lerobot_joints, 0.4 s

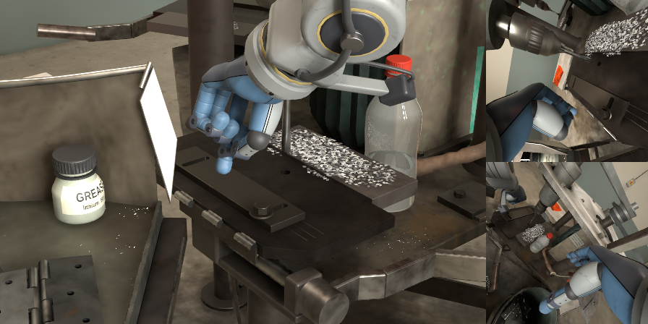R joints 22 -7 35 147 -49 6 62, 529 -60 807, 0 0 -100, 100 0 0, 81, tips 13 -10 103, 18 89 104, 3 90 105, -11 90 102. L joints 38 52 36 118 28 -35 -75, 729 228 614, 13 30 -94, -97 21 -7, 0, tips 18 -37 67, 15 -40 104, 5 -37 63, -8 -34 55. Torso joints 317. Camera 207 599 933, 72 -54 -45, -60 -80 -1
{"right_j1.pos": 22.1, "right_j2.pos": -7.4, "right_j3.pos": 35.3, "right_j4.pos": 146.5, "right_j5.pos": -49.4, "right_j6.pos": 5.6, "right_j7.pos": 62.2, "right_grip.pos": 100, "right_thumb_x.pos": 12.5, "right_thumb_y.pos": -10.3, "right_thumb_z.pos": 103.3, "right_index_x.pos": 17.8, "right_index_y.pos": 89.0, "right_index_z.pos": 104.3, "right_middle_x.pos": 3.3, "right_middle_y.pos": 89.6, "right_middle_z.pos": 105.3, "right_ring_x.pos": -10.6, "right_ring_y.pos": 89.9, "right_ring_z.pos": 102.2, "left_j1.pos": 38.5, "left_j2.pos": 52.2, "left_j3.pos": 35.6, "left_j4.pos": 118.3, "left_j5.pos": 28.0, "left_j6.pos": -34.6, "left_j7.pos": -74.6, "left_grip.pos": 0, "left_thumb_x.pos": 18.1, "left_thumb_y.pos": -37.3, "left_thumb_z.pos": 67.3, "left_index_x.pos": 14.5, "left_index_y.pos": -39.7, "left_index_z.pos": 104.4, "left_middle_x.pos": 5.4, "left_middle_y.pos": -36.6, "left_middle_z.pos": 62.8, "left_ring_x.pos": -8.5, "left_ring_y.pos": -33.7, "left_ring_z.pos": 55.3, "t1.pos": 316.5}

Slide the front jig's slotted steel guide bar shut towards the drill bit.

{"right_j1.pos": 22.0, "right_j2.pos": -7.4, "right_j3.pos": 35.2, "right_j4.pos": 146.5, "right_j5.pos": -49.4, "right_j6.pos": 5.6, "right_j7.pos": 62.2, "right_grip.pos": 100, "right_thumb_x.pos": 12.5, "right_thumb_y.pos": -10.3, "right_thumb_z.pos": 103.3, "right_index_x.pos": 17.8, "right_index_y.pos": 89.0, "right_index_z.pos": 104.3, "right_middle_x.pos": 3.3, "right_middle_y.pos": 89.6, "right_middle_z.pos": 105.3, "right_ring_x.pos": -10.6, "right_ring_y.pos": 89.9, "right_ring_z.pos": 102.2, "left_j1.pos": 46.5, "left_j2.pos": 39.9, "left_j3.pos": 40.0, "left_j4.pos": 133.1, "left_j5.pos": 25.4, "left_j6.pos": -34.8, "left_j7.pos": -69.3, "left_grip.pos": 0, "left_thumb_x.pos": 18.0, "left_thumb_y.pos": -37.2, "left_thumb_z.pos": 67.2, "left_index_x.pos": 14.5, "left_index_y.pos": -40.6, "left_index_z.pos": 104.4, "left_middle_x.pos": 5.4, "left_middle_y.pos": -36.6, "left_middle_z.pos": 62.7, "left_ring_x.pos": -8.5, "left_ring_y.pos": -33.7, "left_ring_z.pos": 55.2, "t1.pos": 316.4}
